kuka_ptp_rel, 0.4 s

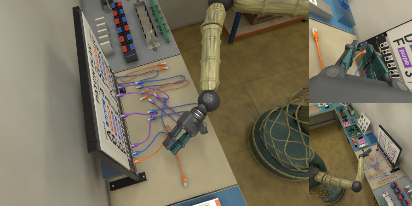R joints 85 53 82 108 3 36 45, 911 -167 972, 91 32 -26, 41 -62 67, 25. Torso joints 619. Base. Camera 981 38 1757, -11 -46 -88, -89 43 -12

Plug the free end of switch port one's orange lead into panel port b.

PTP_REL {A1 8.18, A2 -3.72, A3 -12.82, A4 -9.54, A5 17.26, A6 -32.65, A7 2.59}
